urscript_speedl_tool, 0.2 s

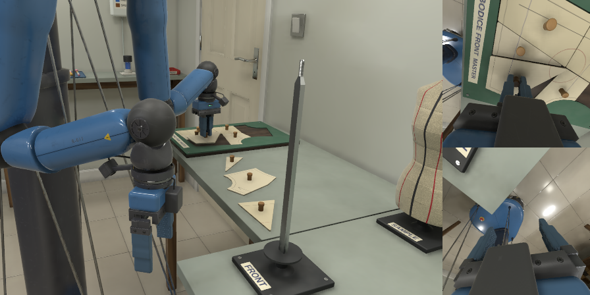R -102 383 576, 0 100 0, -19 0 -98, 94. L -43 410 1363, 0 100 0, 82 0 57, 14. Base. Camera 456, 1 32 95, 100 -3 0

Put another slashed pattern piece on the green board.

speedl(in_tool([0.000, 0.000, 0.000, 0.00, 0.00, 0.00]), a=5) # right
rq_move(0) # right
speedl(in_tool([-0.004, 0.000, 0.025, 0.00, 0.00, -0.02]), a=5) # left
rq_move(255) # left
set_base([0.000, 0.000, 0.00])
